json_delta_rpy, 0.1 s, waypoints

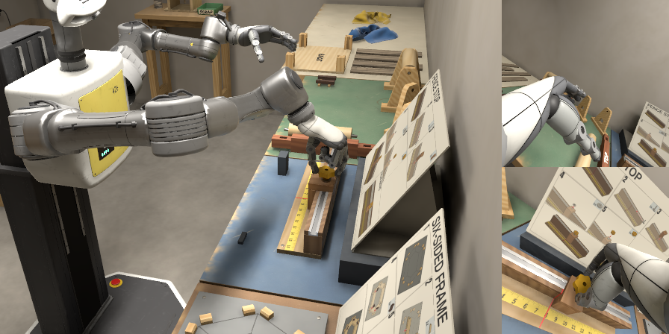R 689 16 120, -1 1 -100, 100 -6 -1, 22, tips 14 23 134, 16 75 135, 7 48 69, -11 45 61. L 461 479 264, 72 -59 -38, -68 -70 -22, 104, tips 9 10 133, 25 -112 135, 6 -113 135, -11 -113 131. Base. Camera 809 -1088 750, -24 84 -49, 97 26 -2

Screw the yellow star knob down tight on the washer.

{"right": {"position": {"x": 0.5, "y": -0.8, "z": 0.7}, "rotation": {"roll": -1.0, "pitch": -0.4, "yaw": -38.0}, "grip": 0.06, "thumb": {"thumb_x": 1.0, "thumb_y": 12.1, "thumb_z": -2.0}, "index": {"index_x": 1.9, "index_y": -11.9, "index_z": -1.8}, "middle": {"middle_x": 0.0, "middle_y": 0.1, "middle_z": -0.3}, "ring": {"ring_x": 0.0, "ring_y": 0.1, "ring_z": -0.3}}, "left": {"position": {"x": -0.1, "y": -0.3, "z": 0.2}, "rotation": {"roll": 0.1, "pitch": -0.1, "yaw": 0.0}}, "base": {"forward": 0.0, "left": -0.3, "turn_left": 0.0}}
